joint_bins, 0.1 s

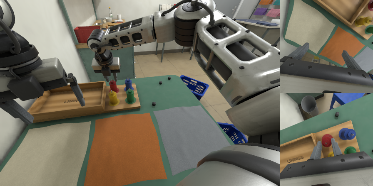R joints 108 19 -116 75 -87 71 80, 581 -123 100, 29 -13 -95, -42 -91 0, 32. L joints 150 13 -136 109 -34 61 -125, 370 70 195, 0 0 -100, 0 -100 0, 110. Torso joints 330. Base. Head -28 42. Camera 114 -39 409, 66 -35 -67, -47 -88 0

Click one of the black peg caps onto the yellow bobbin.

133 131 130 132 130 132 127 74 128 128 128 128 128 128 128 255 128 128 128 128 128 128
